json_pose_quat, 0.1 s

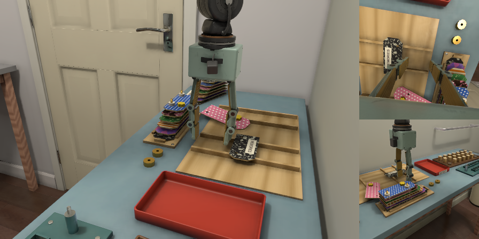R 651 456 958, 0 0 -100, -100 -1 0, 77. Camera 808 -215 1302, -32 86 -41, 94 35 1
{"arm": {"position": [0.651, 0.456, 0.958], "rotation": [0.001, -0.710, 0.705, 0.002], "gripper": 0.077}}

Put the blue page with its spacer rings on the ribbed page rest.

{"arm": {"position": [0.652, 0.456, 0.957], "gripper": 0.078}}
